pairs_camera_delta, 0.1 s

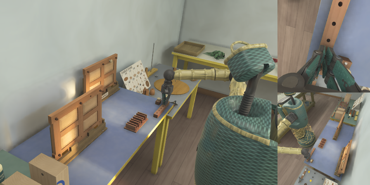R 208 74 1946, -8 88 46, -89 -27 37, 6. Base. Camera 995, 8 -88 -46

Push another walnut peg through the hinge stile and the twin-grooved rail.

position x=+1 y=-5 z=-3 grip=-6 | base forward=+0 left=+0 turn_left=+0.0
